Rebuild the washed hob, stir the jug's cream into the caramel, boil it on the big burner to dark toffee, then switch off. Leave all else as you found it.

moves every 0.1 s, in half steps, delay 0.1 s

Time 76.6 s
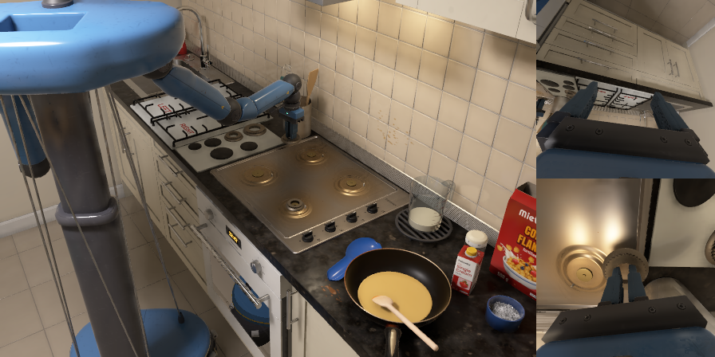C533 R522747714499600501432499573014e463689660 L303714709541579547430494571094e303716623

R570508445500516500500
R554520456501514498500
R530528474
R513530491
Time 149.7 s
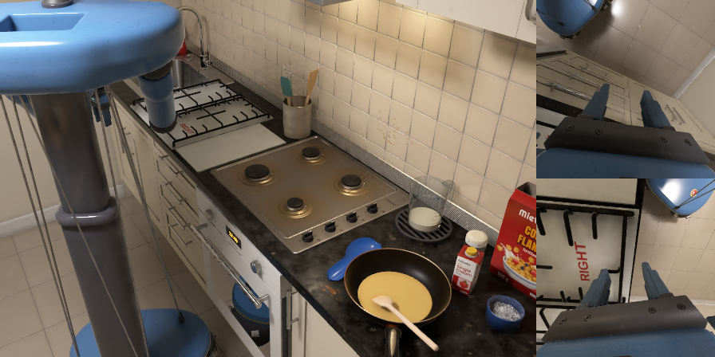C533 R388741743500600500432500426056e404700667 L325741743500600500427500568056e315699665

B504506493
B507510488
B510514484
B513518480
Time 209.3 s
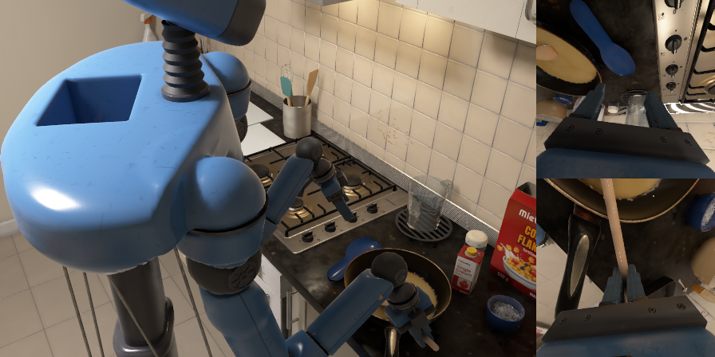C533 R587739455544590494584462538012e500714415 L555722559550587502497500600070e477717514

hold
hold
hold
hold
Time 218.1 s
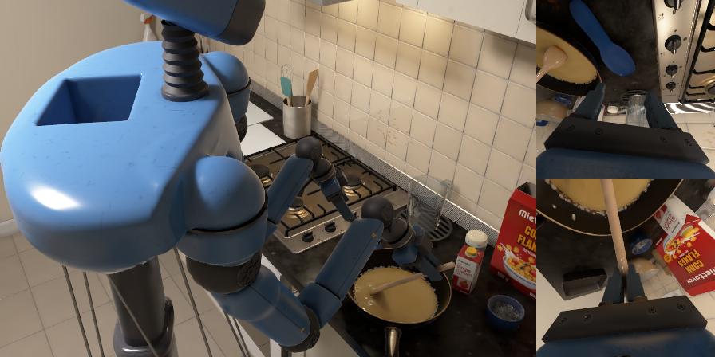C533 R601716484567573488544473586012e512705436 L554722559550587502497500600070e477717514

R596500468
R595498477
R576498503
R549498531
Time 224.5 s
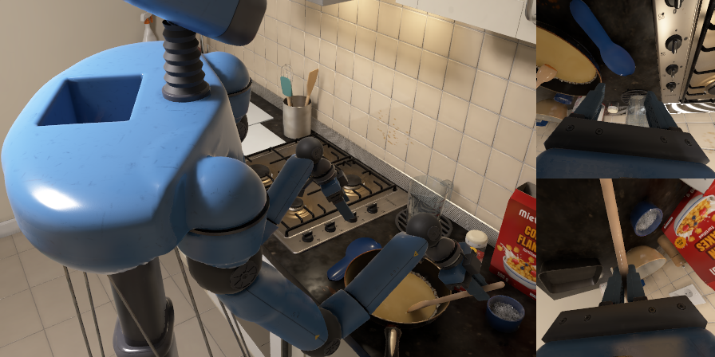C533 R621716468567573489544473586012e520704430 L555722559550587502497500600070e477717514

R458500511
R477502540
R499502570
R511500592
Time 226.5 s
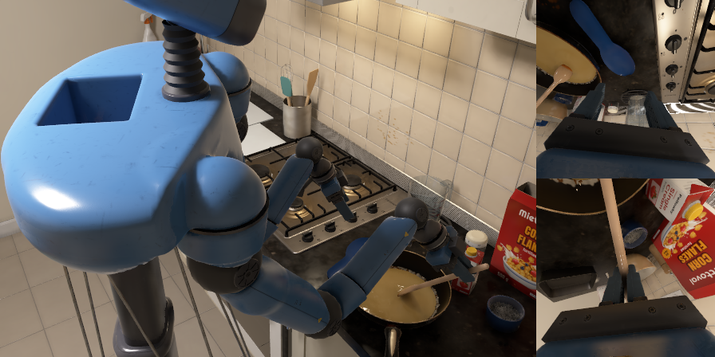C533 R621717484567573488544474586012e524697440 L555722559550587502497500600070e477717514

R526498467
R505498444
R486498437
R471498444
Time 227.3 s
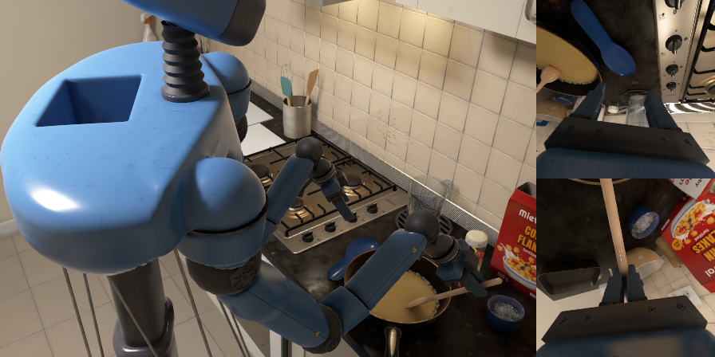C533 R620716472568573489544473586012e521702433 L555722559550587502497500600070e477717514

R431500577
R427500567
R432500533
R443500497
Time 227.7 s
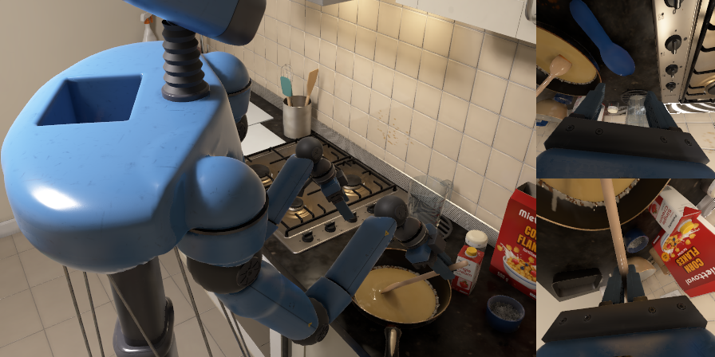C533 R607716485568573488544473586012e515703439 L555722559550587502497500600070e477717514

R464498456
R486500428
R513500419
R534500427
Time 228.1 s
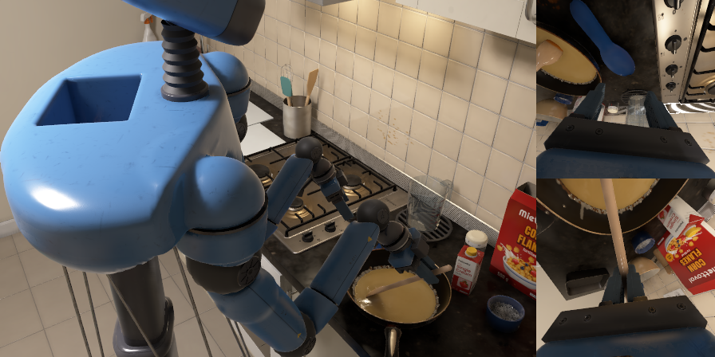C533 R596716479567573489544473586012e508708432 L555722559550587502497500600070e477717514

R548500462
R553500502
R551498546
R542498572
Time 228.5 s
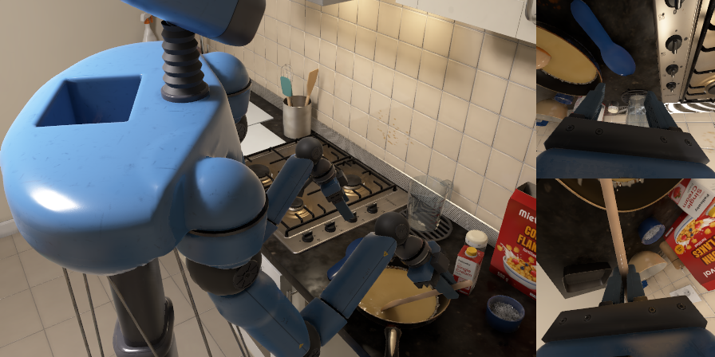C533 R606717470567573488544473586012e512707429 L555722559550587502497500600070e477717514

R524498553
R506498520
hold
R498498496
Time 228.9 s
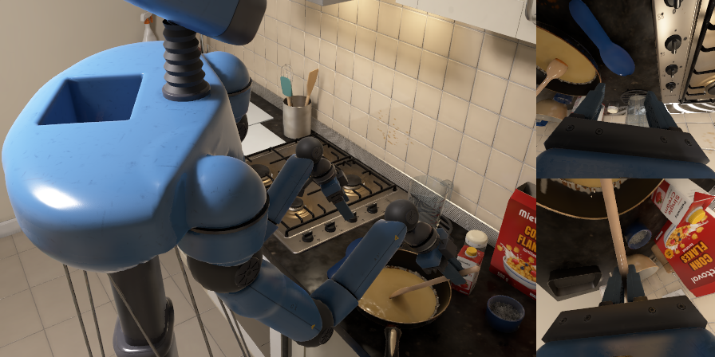C533 R612717481567573488544474586012e518702437 L555722559550587502497500600070e477717514

hold
hold
hold
hold
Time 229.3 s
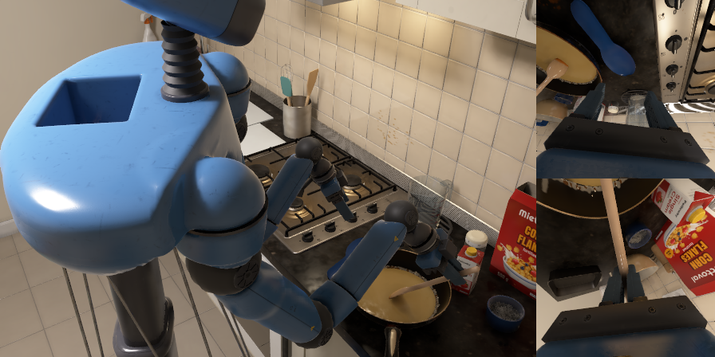C533 R612716480568573489544473586012e518702436 L555722559550587502497500600070e477717514

hold
hold
hold
hold
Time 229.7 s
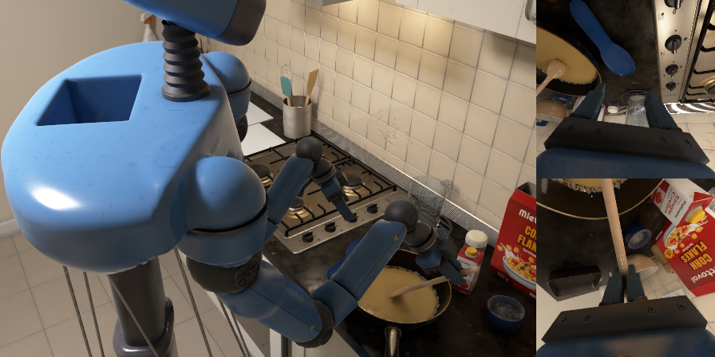C533 R612716481567573488544473586012e518702436 L555722559550587502497500600070e477717514

hold
hold
hold
hold
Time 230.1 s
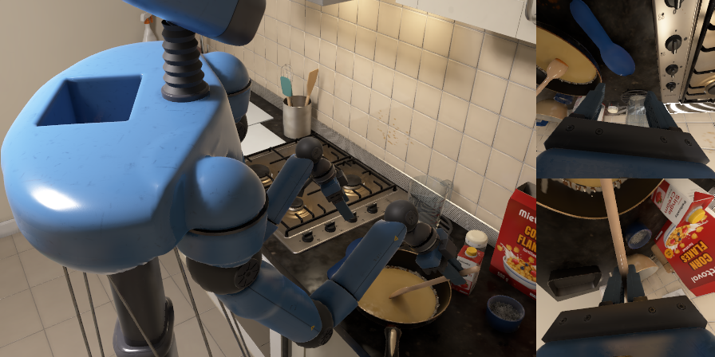C533 R612716480567573488544473586012e518702436 L555722559550587502497500600070e477717514

hold
hold
hold
hold
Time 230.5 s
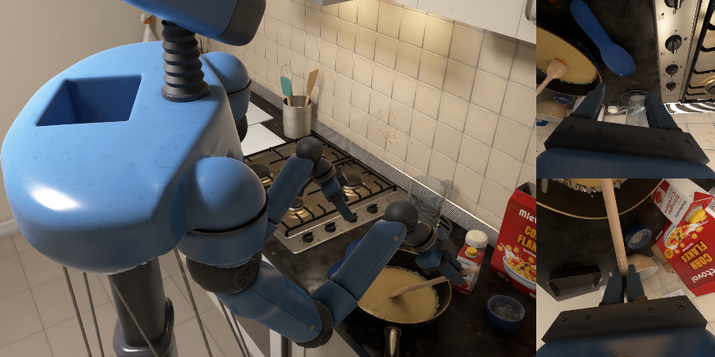C533 R612716480567573488544473586012e518702436 L555722559550587502497500600070e477717514

hold
R514500542
R527500578
R534498571
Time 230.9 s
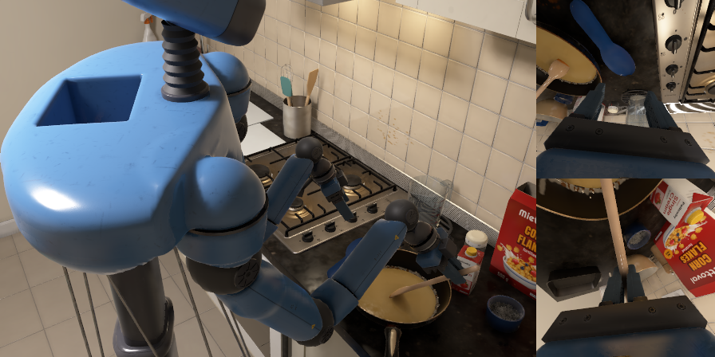C533 R612717481567573488544473586012e519701439 L555722559550587502497500600070e477717514

R537498542
R542498501
R545498467
R537498448
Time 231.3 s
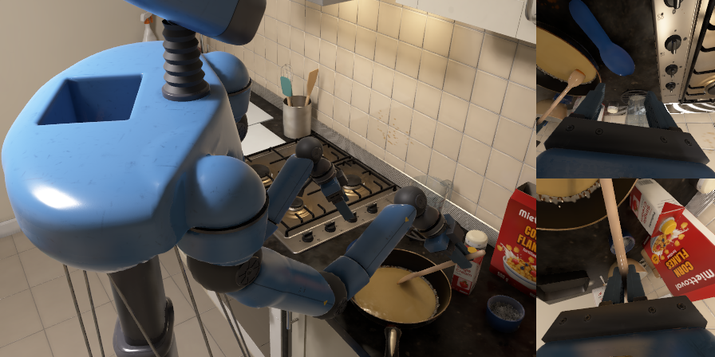C533 R621717493567573488544474586012e526693446 L555722560550587502497500600070e477717514

R523498441
R495500455
R466500472
R433498486
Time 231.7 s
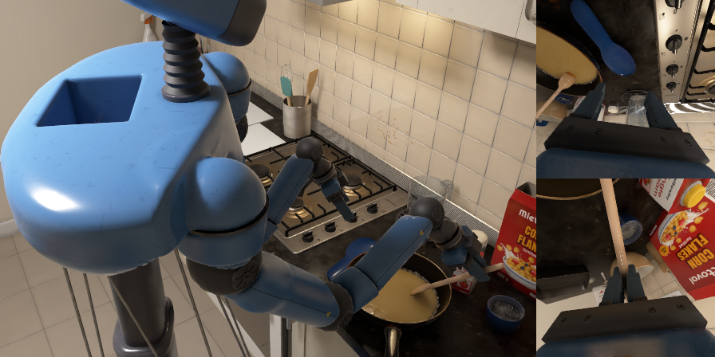C533 R627716483567573489544473586012e527695440 L555722559550587502497500600070e477717514

R408498496
R397500494
R401500488
R431500471
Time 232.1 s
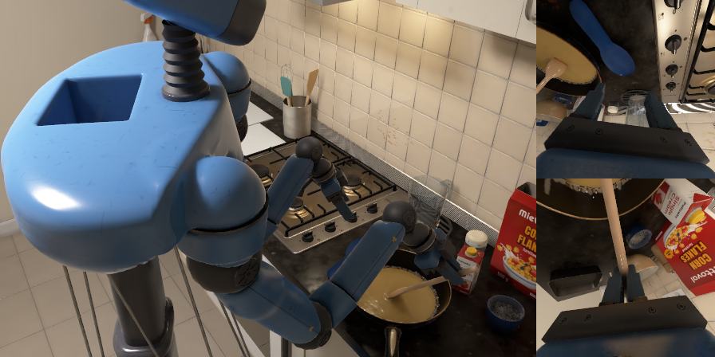C533 R611716480568573489543473586012e515704435 L555722559550587502497500600070e477717514

R465500454
R509502444
R545502443
R569500458
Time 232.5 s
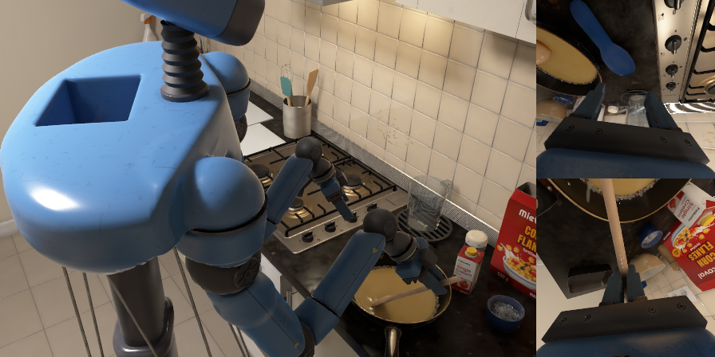C533 R599716473568573489543473586012e508709428 L554722559550587502497500600070e477717514

R575500479
R559498511
R533498542
R498498572
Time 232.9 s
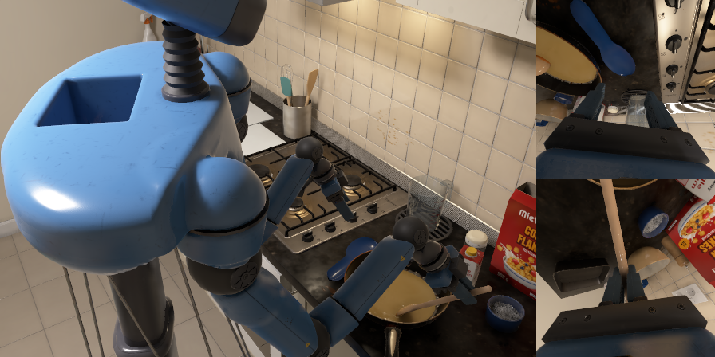C533 R613717465567573488544473586012e517706429 L555722559550587502497500600070e477717514

R468498589
R451498590
R450498584
R468498570
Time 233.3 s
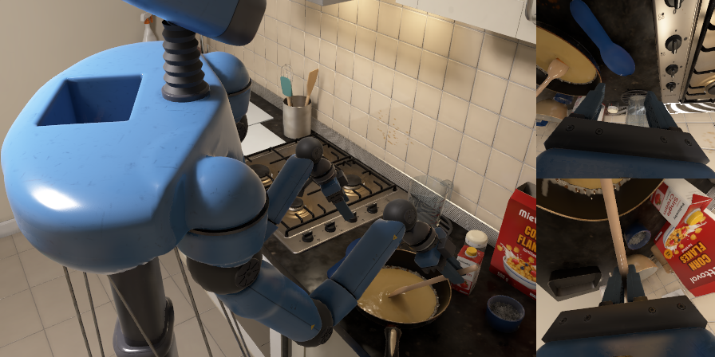C533 R611717481568573488544473586012e517702438 L555722559550587502497500600070e477717514

R496498552
R529500533
R553502514
R561500496
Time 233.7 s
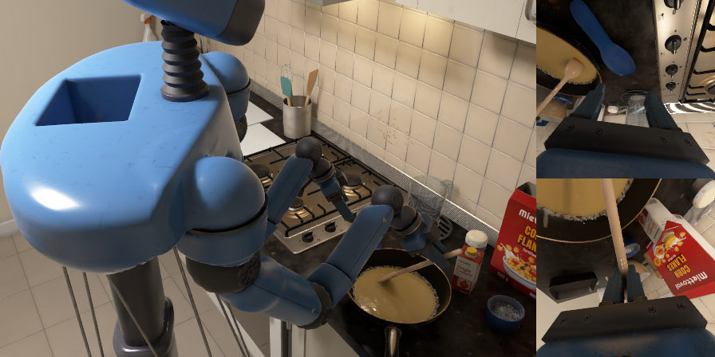C533 R607716495568573488544473586012e519697445 L554722559550587502497500600070e477717514

R558498482
R532498468
R500498455
R467498439
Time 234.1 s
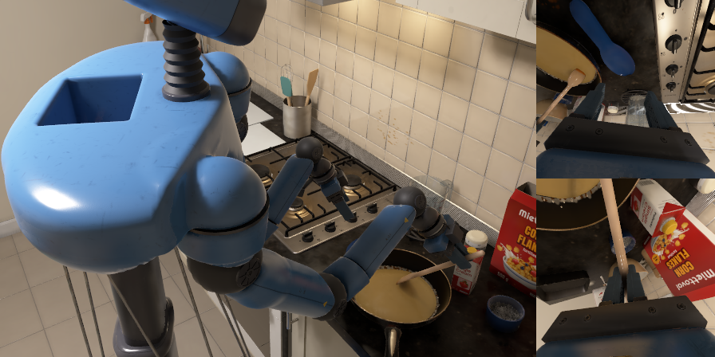C533 R620717494567573488544473586012e525694445 L555722559550587502497500600070e477717514

R443498426
R437500416
R447500415
R477500427
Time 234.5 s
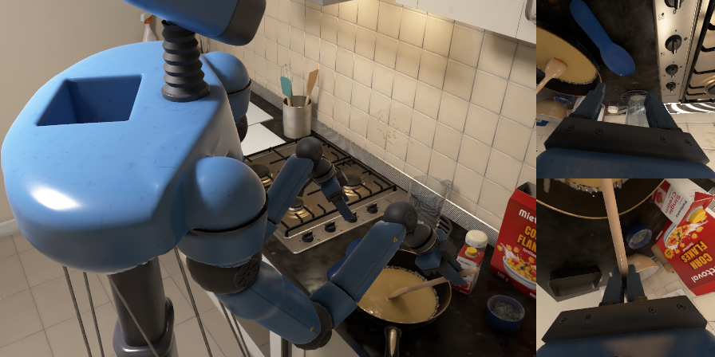C533 R611716480568573489543473586012e516704434 L555722559550587502497500600070e477717514

R512500444
R549500471
R574502499
R578500526
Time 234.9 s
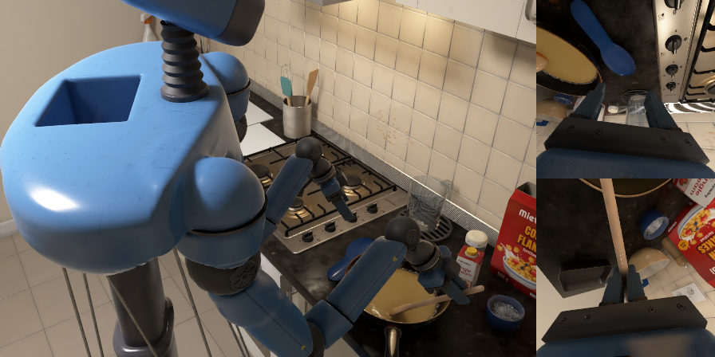C533 R611716465567573489544473586012e514707428 L554722559550587502497500600070e477717514

R564498545
R528498553
R488496554
R445496546
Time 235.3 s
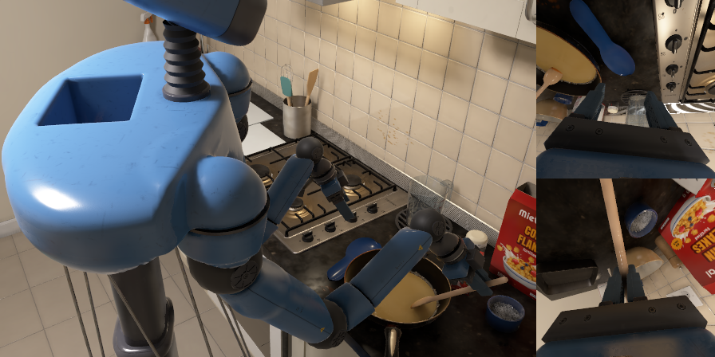C533 R625717473567573488544474586012e524700435 L555722559550587502497500600070e477717514

R413498533
R399500522
R402500517
R428500521
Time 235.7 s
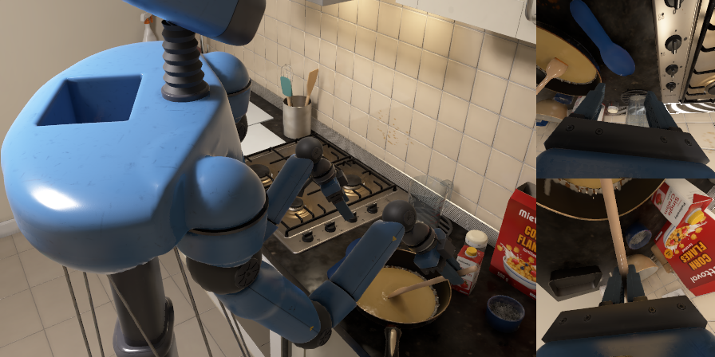C533 R608716481568573489543473586012e515704436 L555722559550587502497500600070e477717514

R458500530
R492500542
R523500550
R544500547
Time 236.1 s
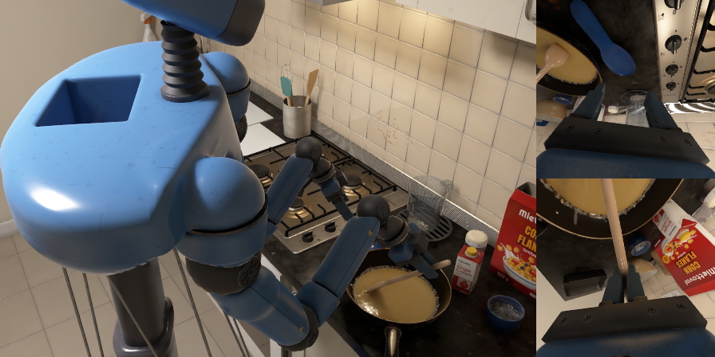C533 R598716487568573488544473586012e511705438 L554722559550587502497500600070e477717514

R550500534
R545498504
R536498473
R524498435
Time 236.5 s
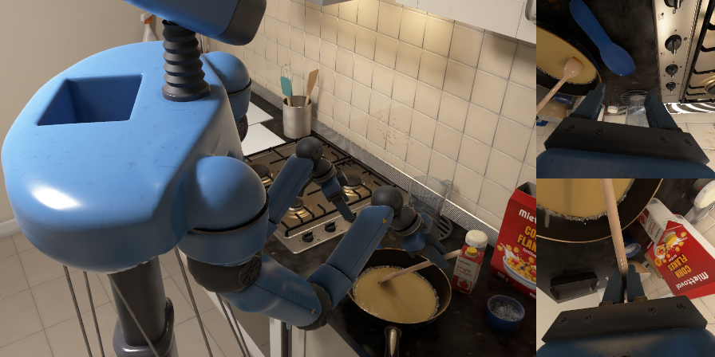C533 R608717494567573488544473586012e518698444 L555722559550587502497500600070e477717514

R519498410
R521500400
R528500407
R540500436
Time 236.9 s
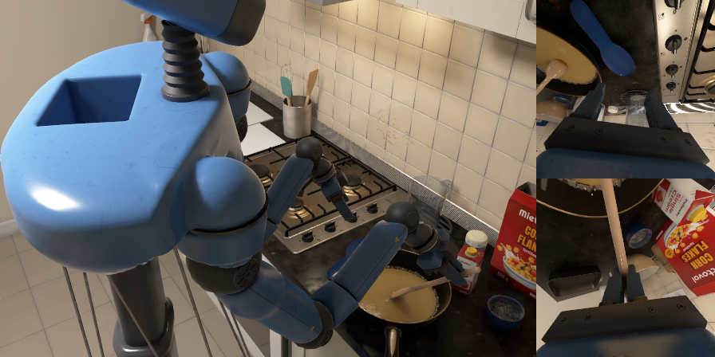C533 R612716480567573489544473586012e518703434 L555722559550587502497500600070e477717514

R550500473
R554498520
R548498556
R529498577
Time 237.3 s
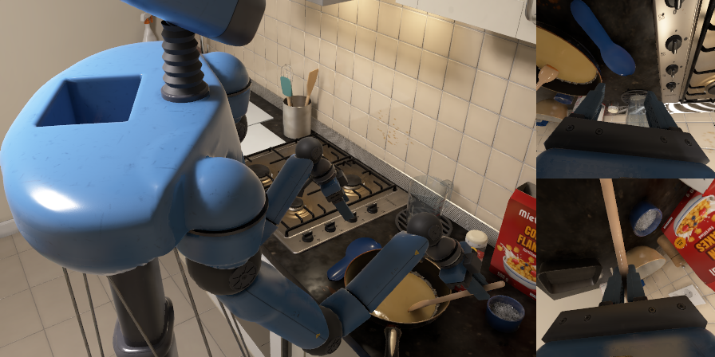C533 R623717470567573488544473586012e523701433 L555722559550587502497500600070e477717514

R506498581
R475498558
R451498526
R430500487
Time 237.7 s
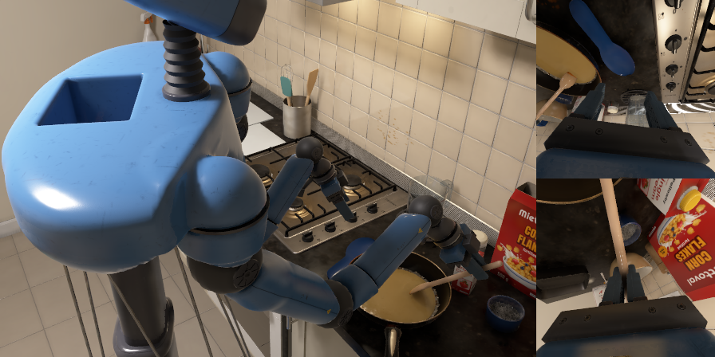C533 R626716485567573488544473586012e527694442 L555722559550587502497500600070e477717514

R426498460
R452500467
R484500488
hold
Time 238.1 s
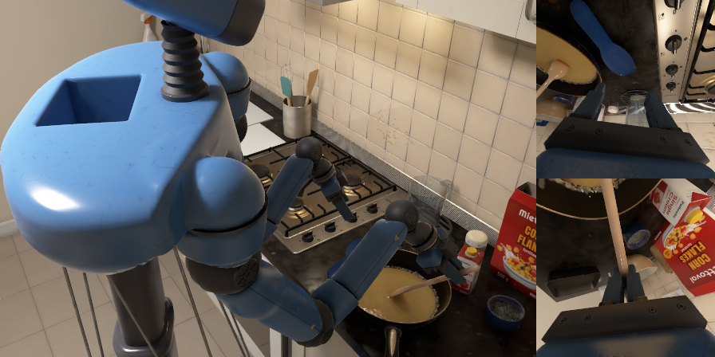C533 R612716481568573489543473586012e518702436 L555722559550587502497500600070e477717514

R502500501
hold
hold
hold
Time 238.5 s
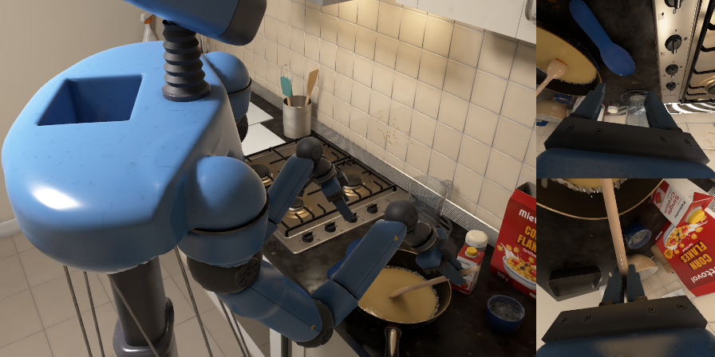C533 R612716481567573488544473586012e518702436 L555722559550587502497500600070e477717514

hold
R500500500
hold
hold
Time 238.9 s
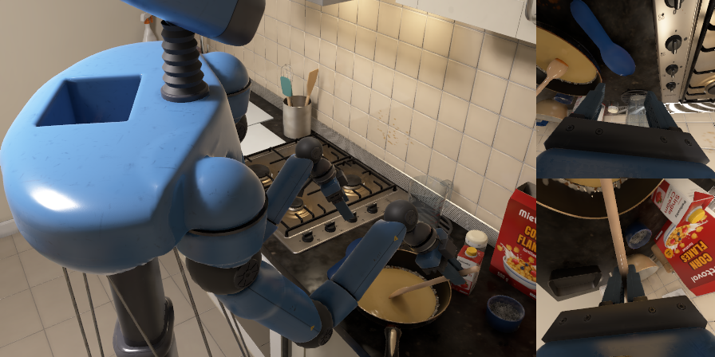C533 R612716480567573488544473586012e518702436 L555722559550587502497500600070e477717514

hold
hold
hold
hold
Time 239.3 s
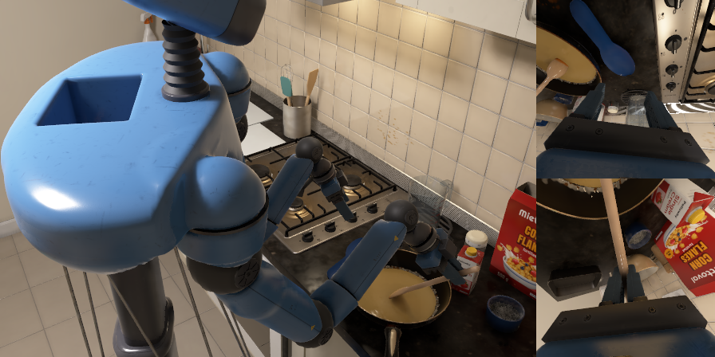C533 R612716481567573488544473586012e518702436 L555722559550587502497500600070e477717514

hold
hold
hold
hold
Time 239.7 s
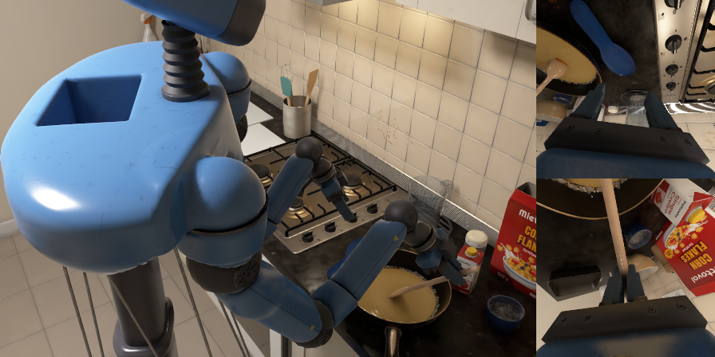C533 R612716481567573488544473586012e518702436 L555722559550587502497500600070e477717514

hold
R467500470
R438500445
R434500454
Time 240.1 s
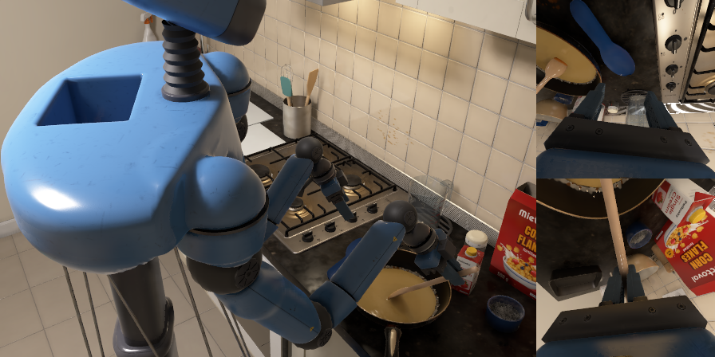C533 R611716480568573488544473586012e516704434 L555722559550587502497500600070e477717514

R446498485
R463498522
R477500552
R493502564
